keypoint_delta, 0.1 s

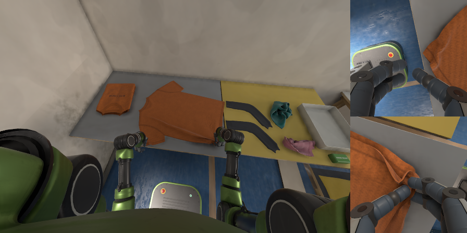R 288 811 333, 1 100 -1, 22 -1 -98, 0, tips 0 -6 141, 12 7 144, -12 7 144. L -210 785 288, -1 100 -1, 46 2 89, 10, tips 0 14 145, 12 -13 147, -12 -12 147. Base. Head 8 56. Camera 854, 0 83 56, 100 0 0

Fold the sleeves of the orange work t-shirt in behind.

R500500500t500521487i500483491m500481491 L502498512502501507497501494t500504501i500496500m500497500 B500500500
